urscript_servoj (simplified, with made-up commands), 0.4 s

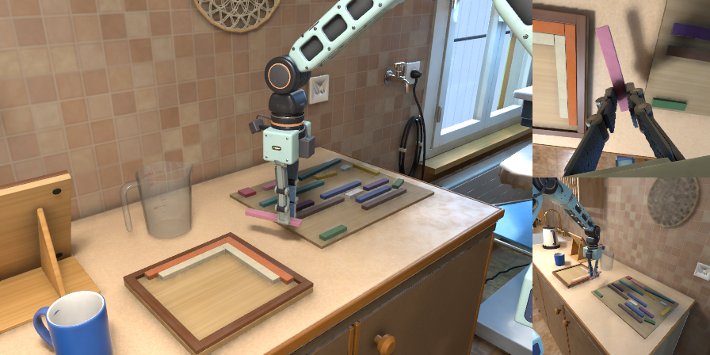R joints -18 35 -6 96 5 49 -3, 538 120 87, 0 0 -100, 22 -98 0, 17. Torso joints 437. Base. Camera 38 783 513, 59 -71 -39, -77 -64 -1
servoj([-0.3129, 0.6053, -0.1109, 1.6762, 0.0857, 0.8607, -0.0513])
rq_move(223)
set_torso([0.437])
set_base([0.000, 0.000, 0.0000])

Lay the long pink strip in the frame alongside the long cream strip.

servoj([-0.5199, 0.6631, -0.1541, 1.6156, 0.1292, 0.8671, 0.3649])
rq_move(232)
